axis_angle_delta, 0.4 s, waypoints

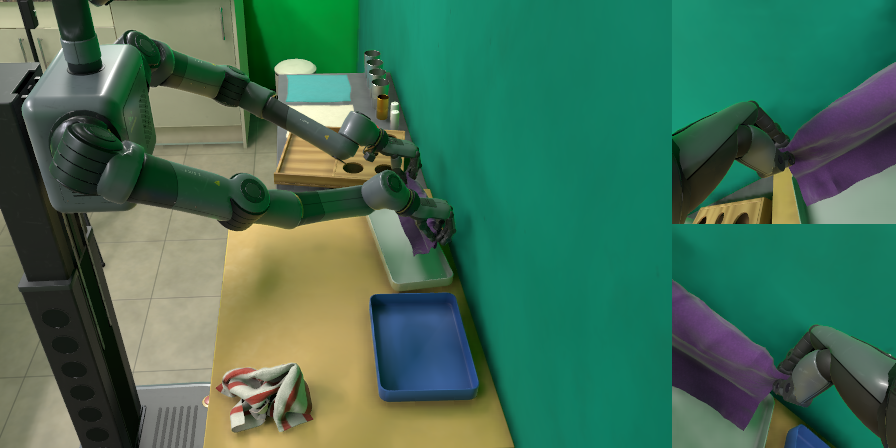R 781 30 129, 26 2 -97, 96 10 26, 0, tips 16 30 123, 23 45 123, 6 42 121, -13 48 121. L 754 284 131, 26 3 -97, -96 -10 -26, 0, tips 17 -35 123, 24 -50 125, 6 -49 125, -13 -47 121. Base. Camera 425 -1170 1077, 7 80 -60, 100 -8 1

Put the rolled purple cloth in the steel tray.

right position: -0.2 0.0 -1.7; thumb: 0.3 1.9 -0.6; index: -0.1 -0.8 -0.4; middle: 0.0 -0.1 0.0; ring: 0.0 0.0 0.0
left position: -0.2 0.0 -1.6; rotation: 0.21 -0.98 -0.03 0.2; thumb: 0.3 -2.2 -0.8; index: -0.1 1.4 -0.6; middle: 0.0 0.7 -0.4; ring: 0.0 -0.1 0.0
